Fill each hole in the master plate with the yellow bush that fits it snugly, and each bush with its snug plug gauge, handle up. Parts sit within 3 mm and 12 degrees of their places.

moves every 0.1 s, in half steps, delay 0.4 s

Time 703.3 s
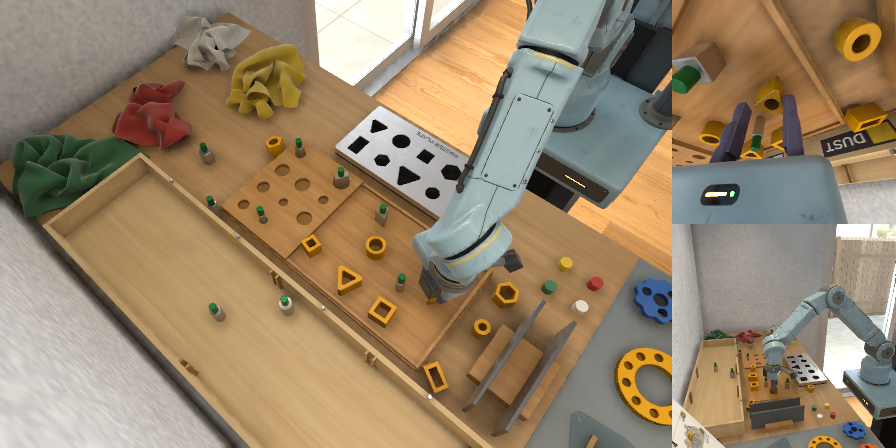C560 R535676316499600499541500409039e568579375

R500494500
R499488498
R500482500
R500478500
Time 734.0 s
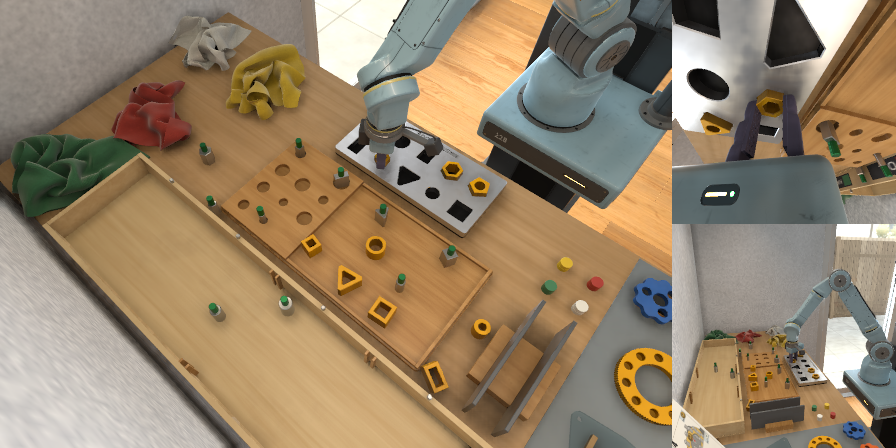C560 R514677385499600500481500402028e562565409

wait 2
R498482497
R497464490500498500500
R493454468500488500500
R486454443500480500513
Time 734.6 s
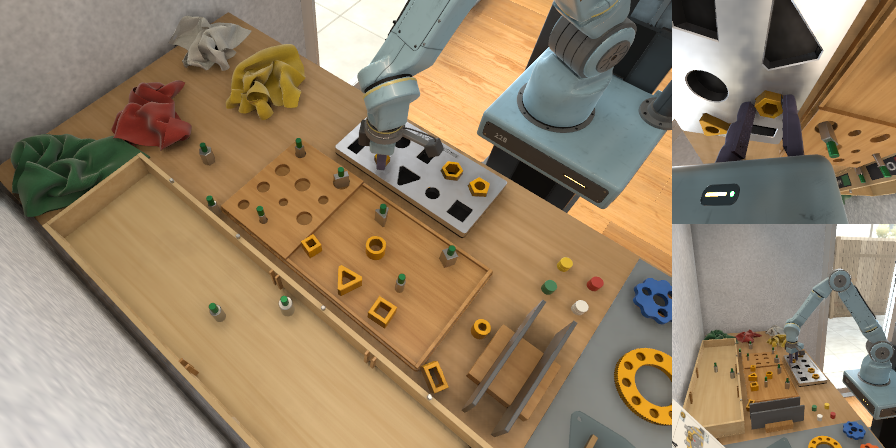C560 R514678384499600500481500402034e562565408

R480464419500474500500
R476476402500470500500e480524468
R474488396500468500500
R476494394499468498500
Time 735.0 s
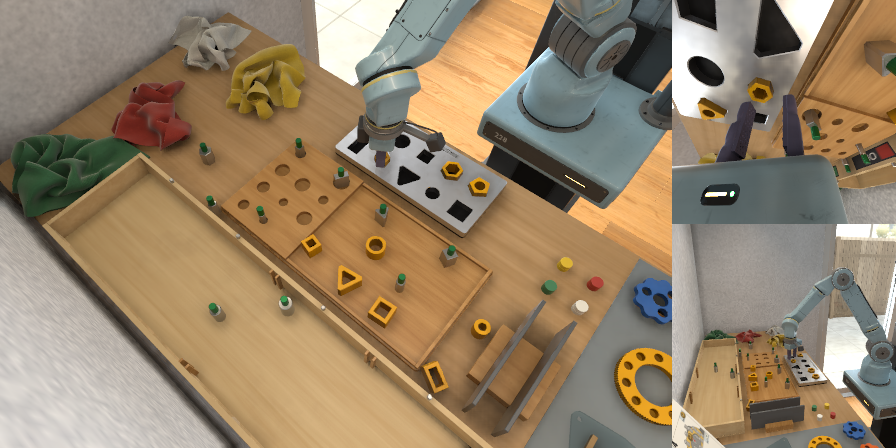C560 R513670379499600500487500401034e565563409

R476498394499468498500
R473502394500468500500
R473504394500468500500
R476508394498468501500
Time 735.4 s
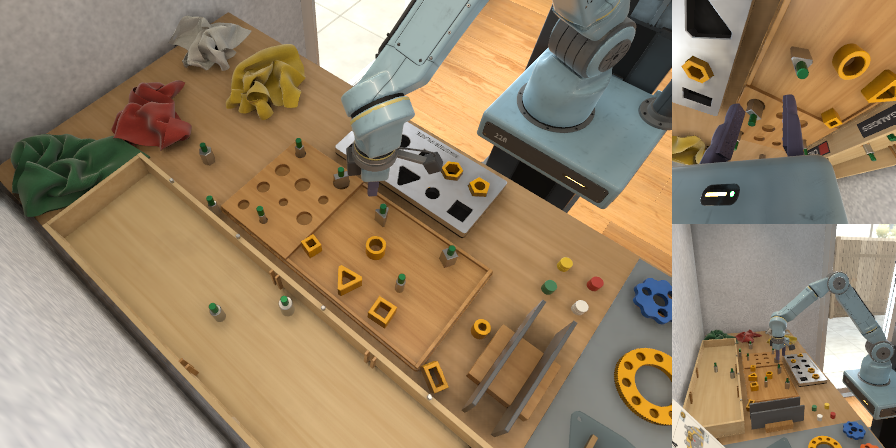C560 R508665358499600500510500400047e562567402

R479516408498472501500
R482526422500478500500
R489530453500486500500
R494526479
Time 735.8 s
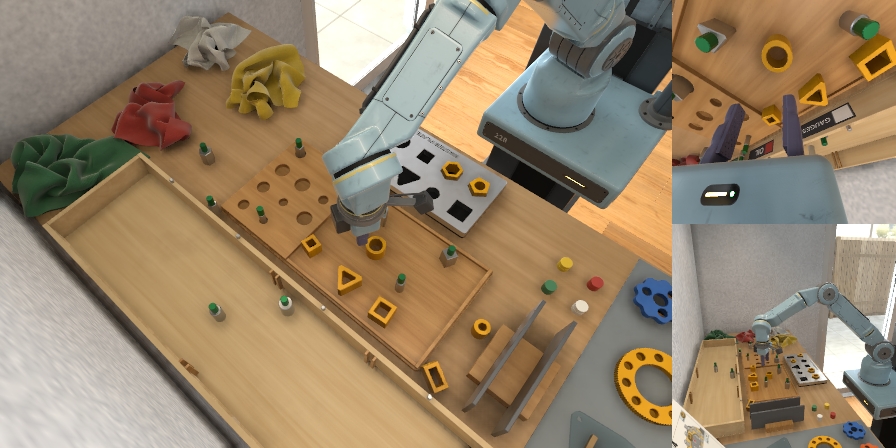C560 R502665335500600501534501406047e555579389

R498514497
hold
hold
R500500500
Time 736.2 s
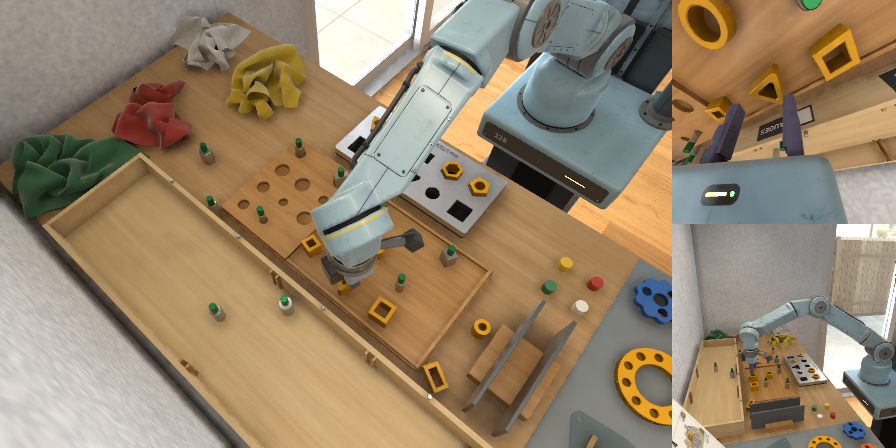C560 R499670321500600501547501412047e551592378

hold
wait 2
R500506503497500500500
R499514506
R499518506
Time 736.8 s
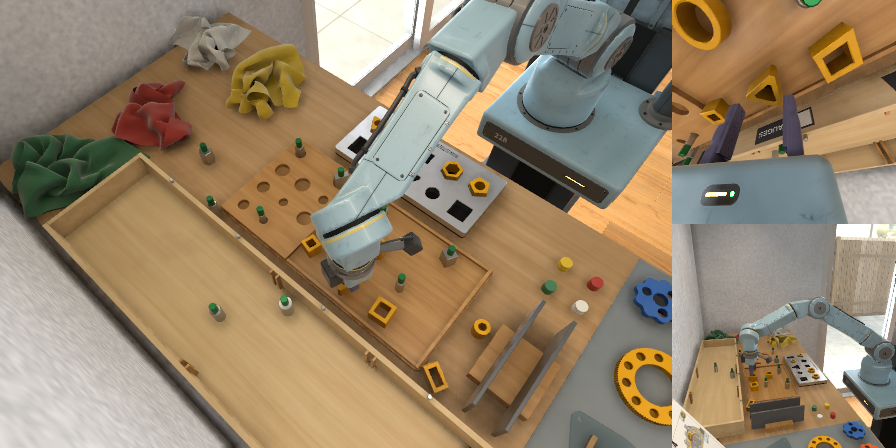C560 R499671320500600500547501412047e550594378

R501520502
R500518500
R498512501500500500460
R500506503500502500460
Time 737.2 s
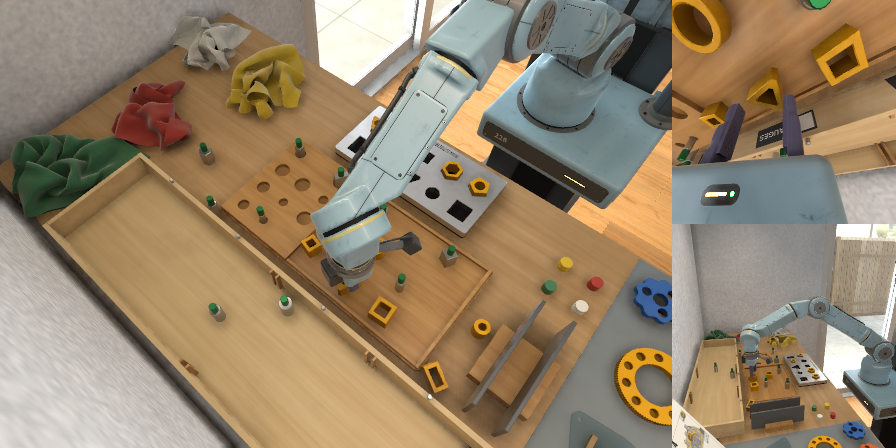C560 R499673321500600499547499412047e550593378

R500502503500502500460
R498500501500500500460
hold
R500496500
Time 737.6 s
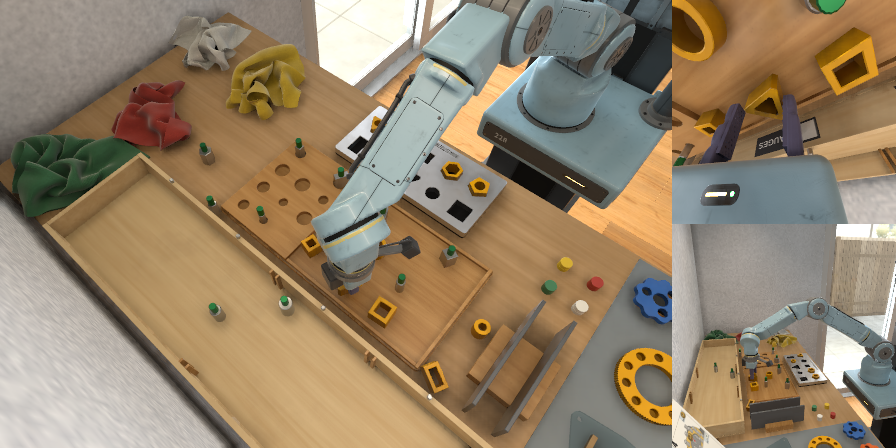C560 R499677321500600499547499412044e549595378

R500490500
R500480500
R500476500
R500484500
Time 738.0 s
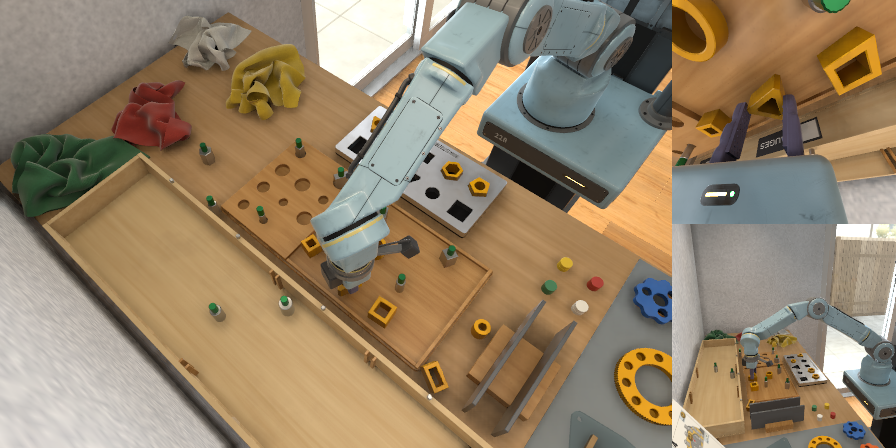C560 R499677322500600499547499412039e549595378

hold
hold
R502482503
R506466511
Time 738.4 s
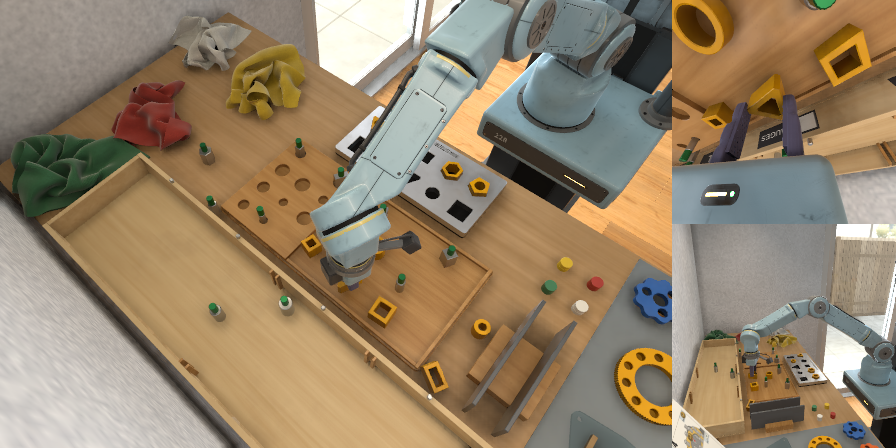C560 R499673322500600499547499412039e549593379

R517456532500504500500
R529456553500506500500
R539462573500506500500
R545476584500506500500
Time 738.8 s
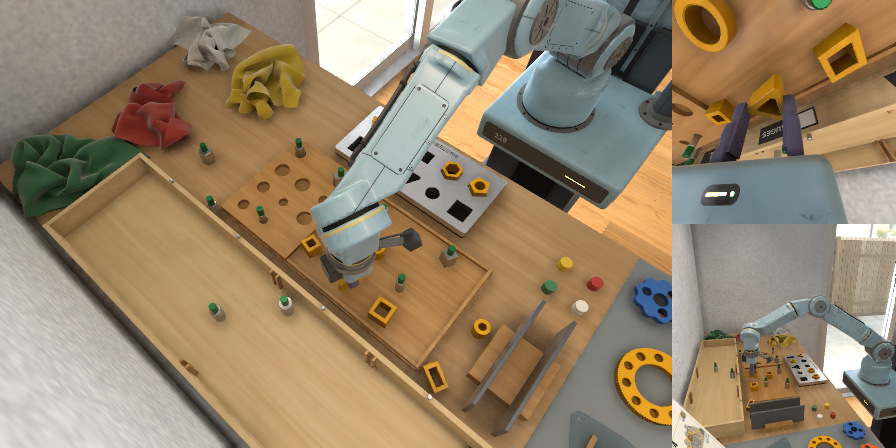C560 R499670322500600499547499412039e550592379

R549488589502506499500e535436564
R550494590502506499500
R549498589500506497500
R549502589500508497500
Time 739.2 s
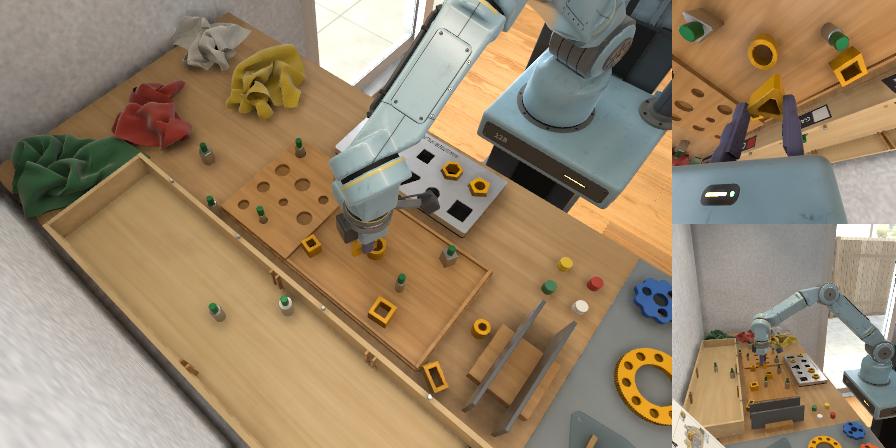C560 R506662335499600499543499410039e556579388

R549510591502508499500
R546518588502506499500
R538530572500506500500
R529540553500506500500
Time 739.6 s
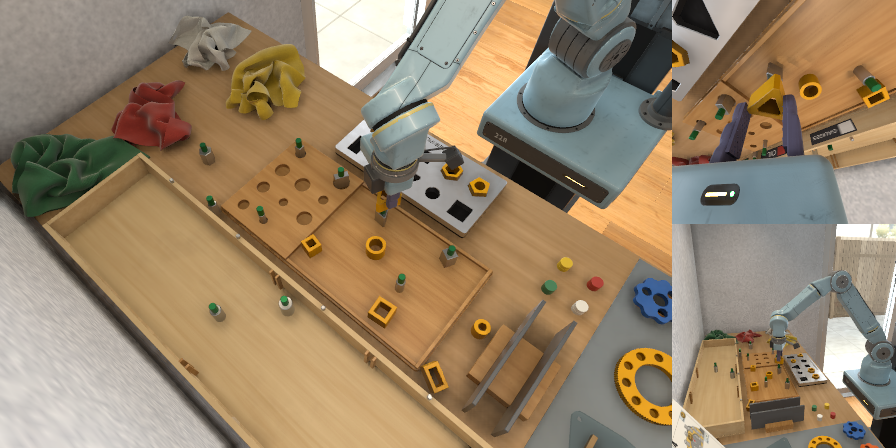C560 R517661355500600499538499408039e564566402

R516538530
R507526512
R502514503
hold
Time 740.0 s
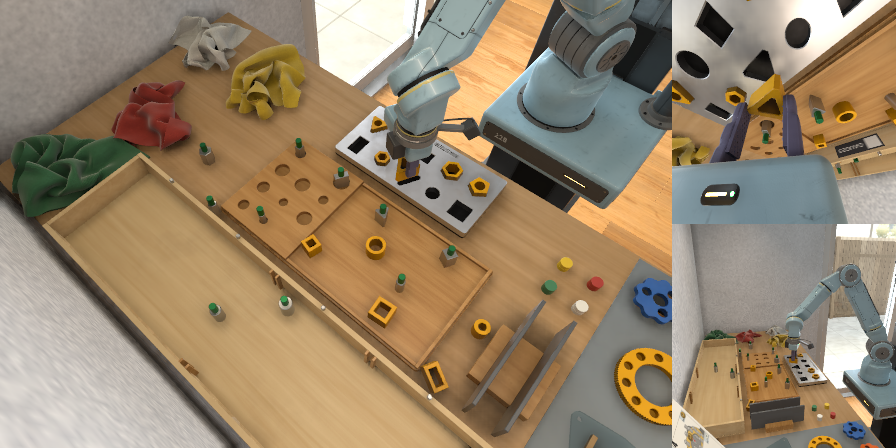C560 R526666372500600499533499406039e571559410

R499502498
hold
hold
hold
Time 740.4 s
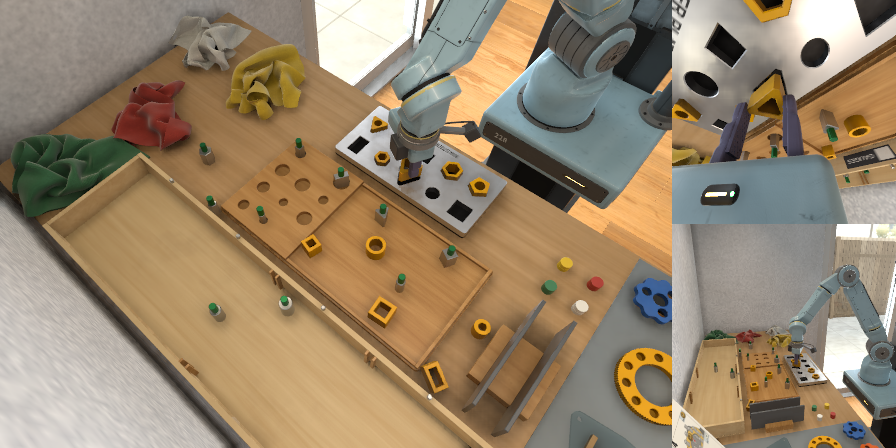C560 R528671375500600499532499405039e569560411

R500504500
R499508498501500502500
R499510498
R499510498
R500512500
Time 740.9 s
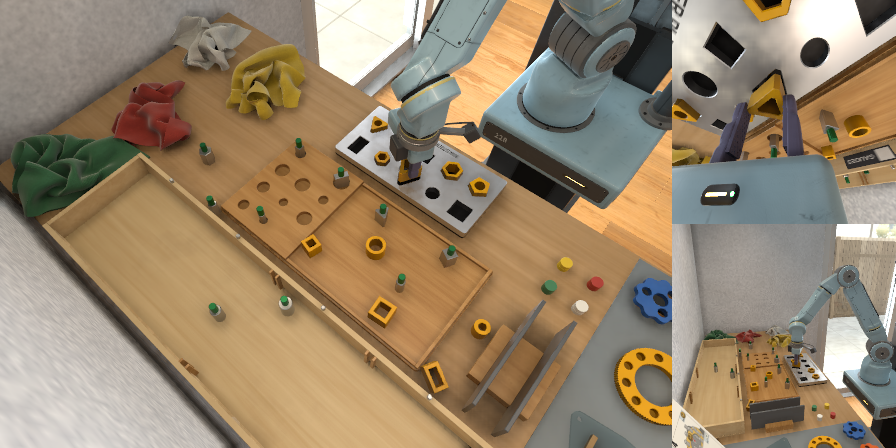C560 R528671375500600499533499405039e569560410

R500512500
R500516500
R500516500
R500512500
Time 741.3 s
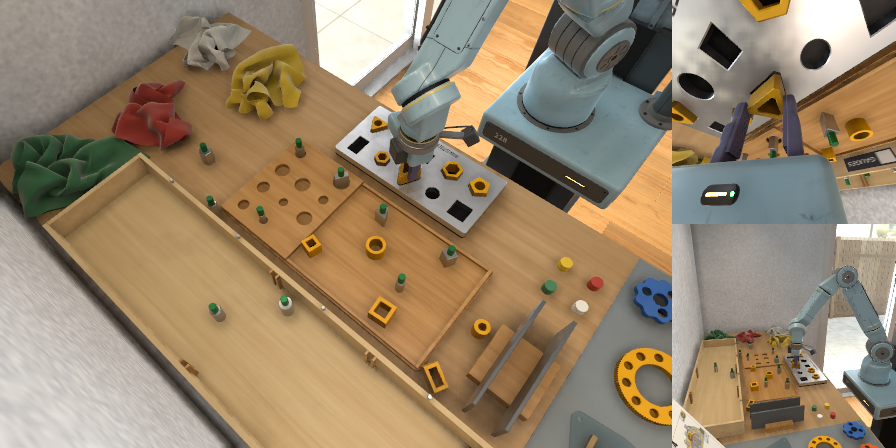C560 R527673375500600499533500405039e568561409

R500508500
hold
hold
R500502497500500500515
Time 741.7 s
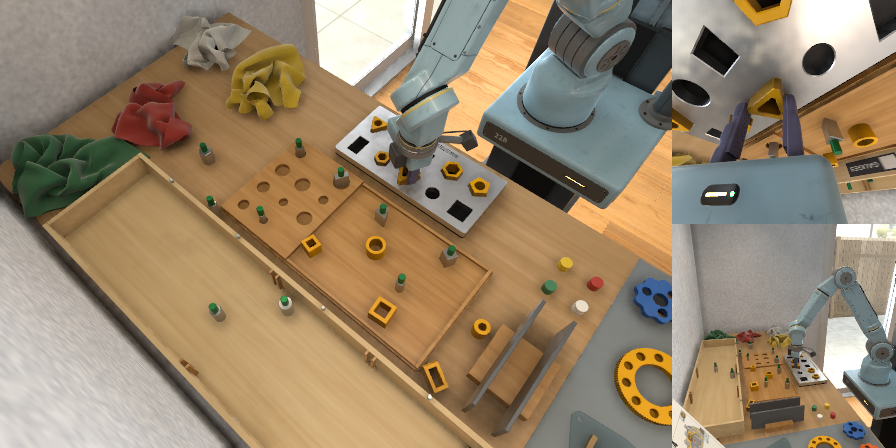C560 R527676375500600499533500405039e566562408

R502502496500500500508
hold
hold
hold
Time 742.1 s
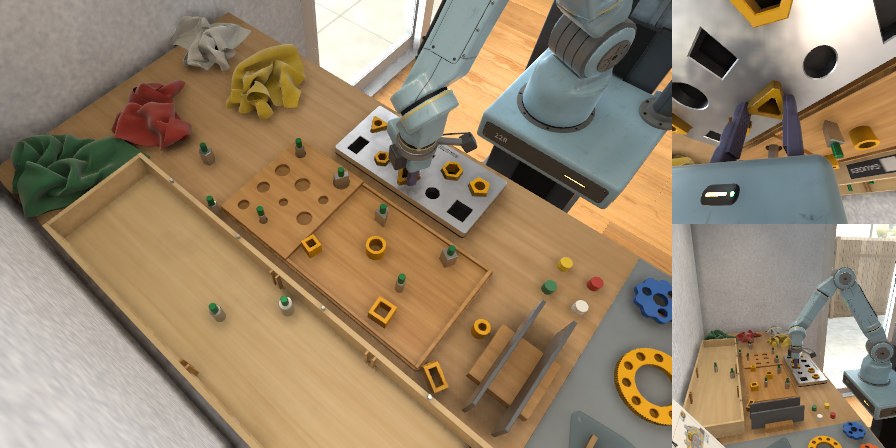C560 R527677375500600499532500405039e566562408

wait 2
R499482496500498500500
R497462490500496500500
R494452467500490500500
R488454439500482500494
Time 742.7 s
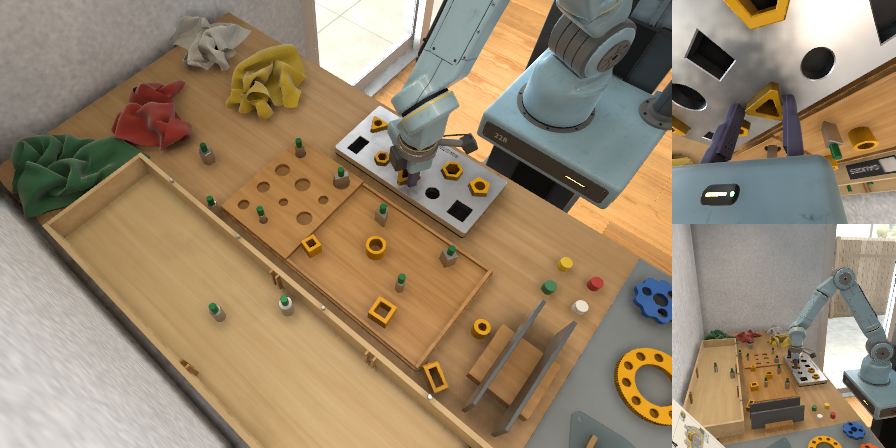C560 R528677374500600499533500405047e566563407

R483466414500476500500
R481476401500472500500
R480488394500470500500
R479496392500470500500
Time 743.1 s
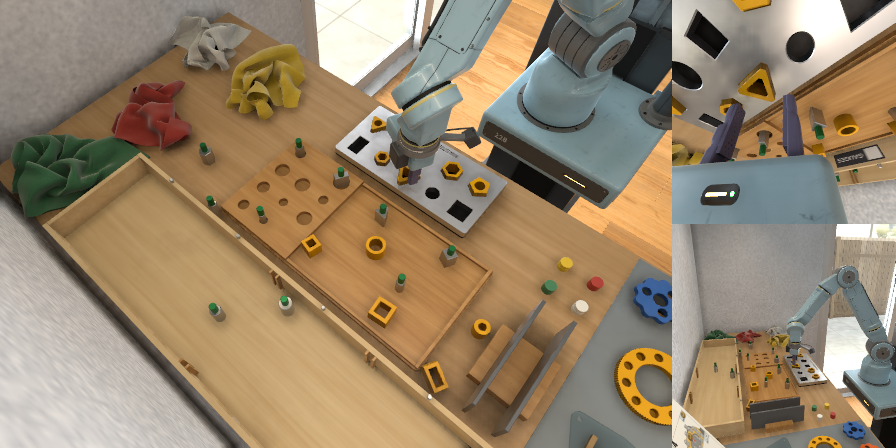C560 R527669369499600499538500407047e569561408

R479500392500472500500
R479500392500472500500
R479502392500470500500
R480506394500472500500
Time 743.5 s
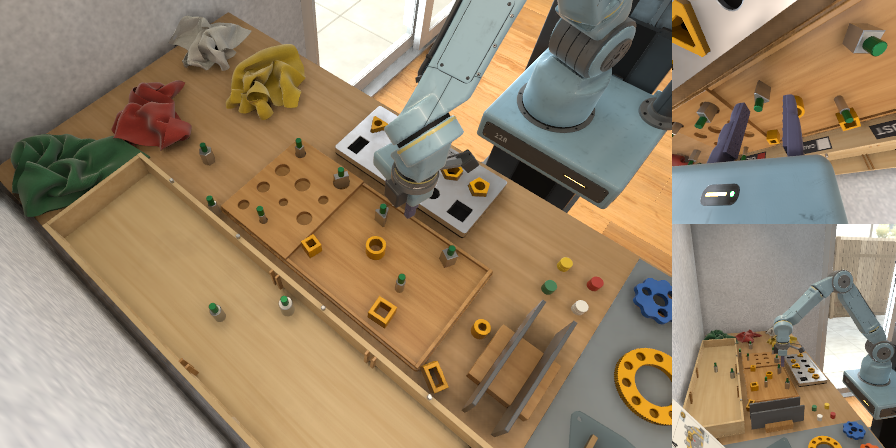C560 R522665347500600500557500418041e566566400

R482518402500474500500
R486526420498478501500
R491530449498488501500
R496526478500496500500e485530487
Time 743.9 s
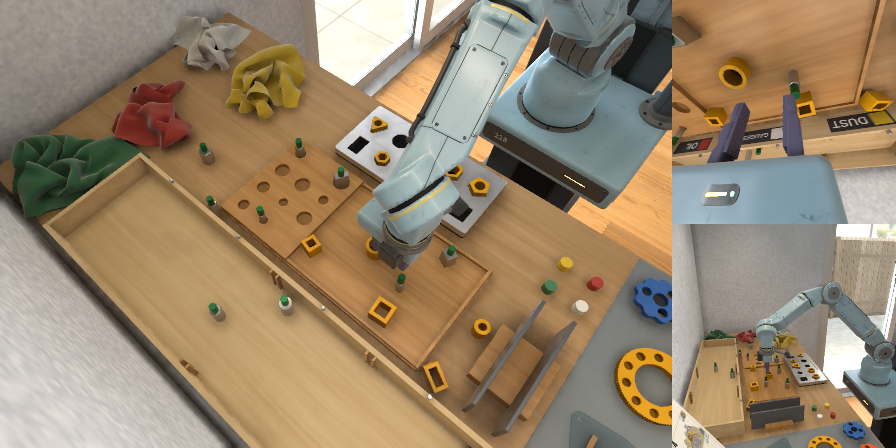C560 R518665323500600501574500433041e560577386

R496514495e489512499
R497506500
hold
hold
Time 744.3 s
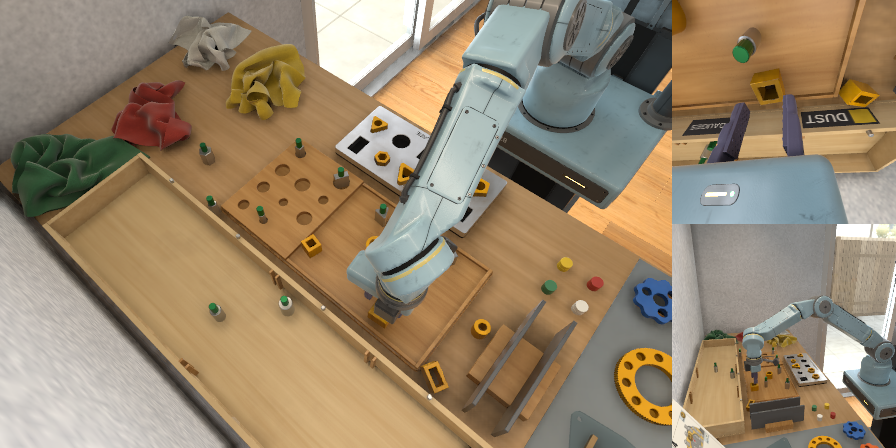C560 R516670308500600501582501443041e556591373

hold
hold
R501506502497500500500
R500514503496500501500
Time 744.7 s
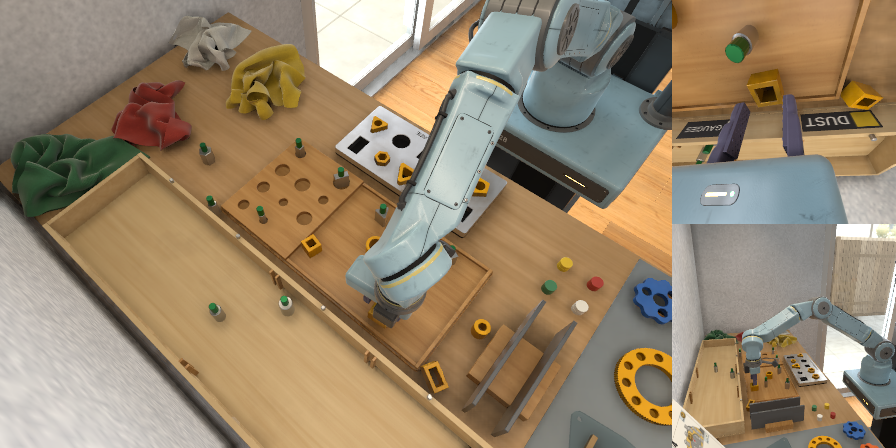C560 R515671308500600501582501443041e555593373

R500520503
R500520500
R500518500
R500512503500500500460
R498506501
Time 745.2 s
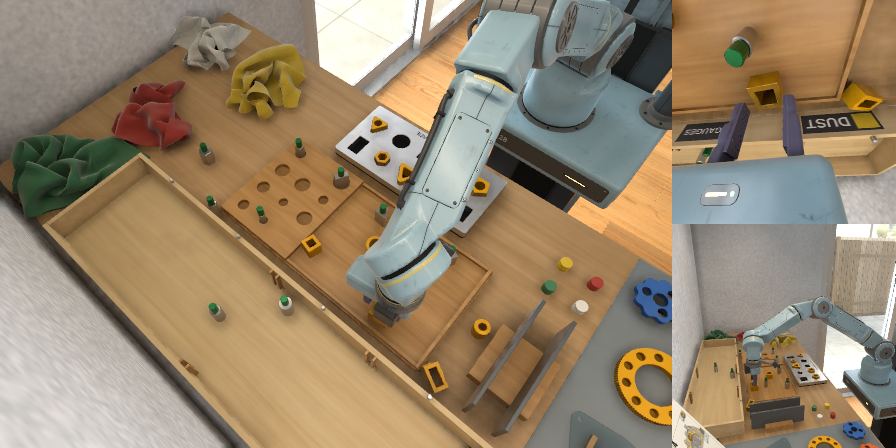C560 R515673308500600499582500443041e554593374

R498502501
hold
hold
R500496500
